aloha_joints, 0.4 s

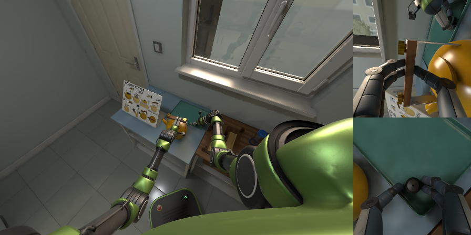R joints 29 19 64 48 -85 44, 621 -390 29, 48 1 -88, 1 -100 0, 39, tips 0 -29 146, 12 27 147, -12 27 147. L joints -40 12 82 0 -53 0, 599 -208 171, 76 -63 -15, -11 9 -99, 11, tips 0 9 141, 12 -19 146, -12 -19 146. Torso joints 682. Base. Head -18 52. Camera 103 -24 901, 58 -19 -79, -31 -95 0
[-0.692, 0.215, 1.430, -0.004, -0.919, 0.007, 0.09, 0.000, 0.009, 0.141, 0.012, -0.019, 0.146, -0.012, -0.019, 0.146, 0.508, 0.340, 1.110, 0.840, -1.490, 0.772, 0.31, 0.000, -0.029, 0.146, 0.012, 0.027, 0.147, -0.012, 0.027, 0.147, 0.682, 0.000, 0.000, 0.000, -0.317, 0.916]

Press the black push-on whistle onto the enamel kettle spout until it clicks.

[-0.691, 0.222, 1.417, -0.003, -0.930, 0.005, 0.00, 0.000, -0.009, 0.130, 0.012, 0.001, 0.138, -0.012, 0.001, 0.138, 0.508, 0.344, 1.099, 0.840, -1.484, 0.768, 0.22, 0.000, -0.020, 0.146, 0.012, 0.020, 0.147, -0.012, 0.020, 0.147, 0.682, 0.000, 0.000, 0.000, -0.317, 0.916]
